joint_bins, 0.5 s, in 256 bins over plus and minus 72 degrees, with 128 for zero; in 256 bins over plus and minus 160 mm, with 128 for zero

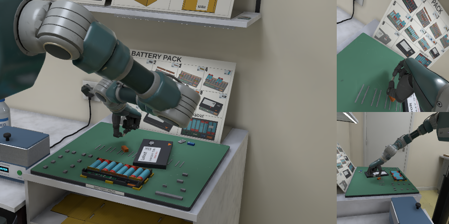R joints 47 33 -77 99 17 -74 79, 540 -60 45, 0 0 -100, 99 -14 0, 7, tips 18 31 107, 18 61 108, 6 44 63, -10 41 57, -22 41 52. Torso joints 835. Base. Camera -780 -726 677, 88 34 -34, 37 -93 4

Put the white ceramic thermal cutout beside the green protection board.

132 162 112 155 145 174 78 0 128 128 128 128 128 128 128 128 128 128 130 127 127 129 127 128 128 128 128
